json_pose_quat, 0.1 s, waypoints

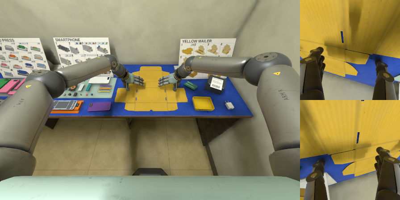R 758 -145 35, 42 24 -88, -7 97 23, 126, tips 0 -75 145, 23 74 147, 0 74 147, -23 74 147. L 760 129 34, 41 -23 -88, 6 97 -23, 126, tips 0 76 145, 23 -74 147, 0 -74 147, -23 -74 147. Base. Head 0 52. Camera 132 0 640, 61 0 -79, 0 -100 0
{"right": {"position": [0.758, -0.145, 0.035], "rotation": [0.216, -0.007, 0.969, 0.122], "gripper": 0.126, "thumb": [0.000, -0.075, 0.145], "index": [0.023, 0.074, 0.147], "middle": [0.000, 0.074, 0.147], "ring": [-0.023, 0.074, 0.147]}, "left": {"position": [0.760, 0.129, 0.034], "rotation": [0.214, 0.003, 0.970, -0.119], "gripper": 0.126, "thumb": [0.000, 0.076, 0.145], "index": [0.023, -0.074, 0.147], "middle": [0.000, -0.074, 0.147], "ring": [-0.023, -0.074, 0.147]}, "base": [0.000, 0.000, 0.000], "head": [0.001, 0.907]}

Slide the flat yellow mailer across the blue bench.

{"right": {"position": [0.757, -0.145, 0.035], "rotation": [0.213, -0.003, 0.970, 0.120]}, "left": {"position": [0.759, 0.129, 0.032], "rotation": [0.213, 0.009, 0.969, -0.123]}, "head": [0.004, 0.907]}
